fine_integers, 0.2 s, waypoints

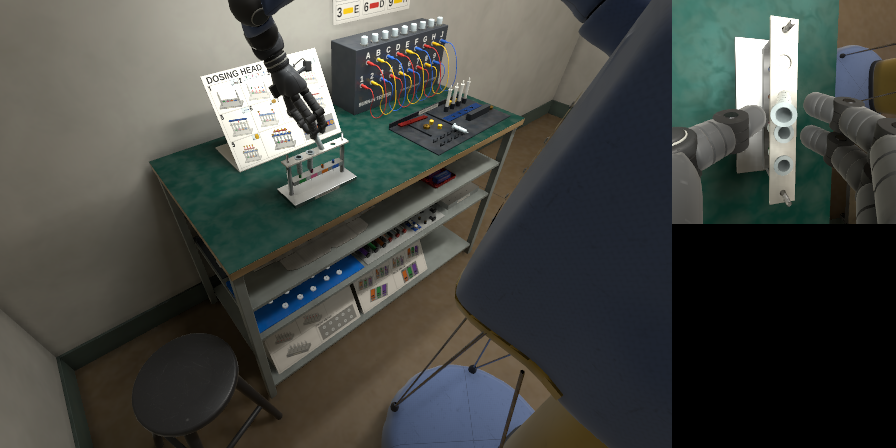R 741 -3 989, -30 -27 -92, -95 12 28, 30, tips 0 -27 176, 15 25 178, -15 26 178. Base. Camera 26 554 1474, 54 -49 -68, -67 -74 -1
74094,-281,98860,18479,-20068,-109,2995,0,-2690,17638,1517,2546,17777,-1517,2564,17792,0,0,0

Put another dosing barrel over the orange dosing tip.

74111,-271,98877,18486,-20068,-113,2467,0,-2290,17638,1517,2146,17777,-1517,2064,17792,-1,-8,-1
